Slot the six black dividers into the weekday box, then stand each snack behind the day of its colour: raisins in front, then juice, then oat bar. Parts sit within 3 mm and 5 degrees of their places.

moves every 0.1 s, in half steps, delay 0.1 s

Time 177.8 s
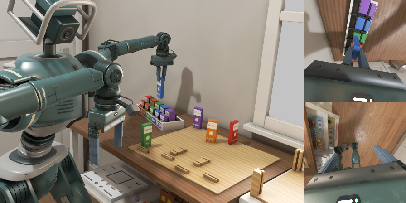C517 R474603466500600501461500408110e416559418 L516609707500600499409500458018e451569673

hold
hold
hold
hold
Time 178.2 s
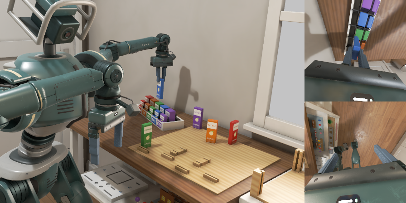C517 R474603466500600501461500408110e416559418 L516610709500600500409500458018e452569673

B508496500
B522490500
B536483500
B542480500
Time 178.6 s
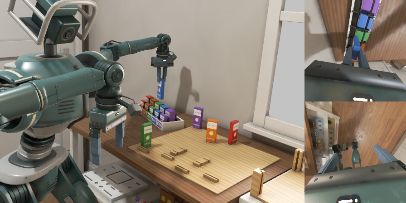C517 R478603462500600500461500408110e422559411 L520610704500600500409500458018e457569666

B540481500
B529487500
B513494500
hold
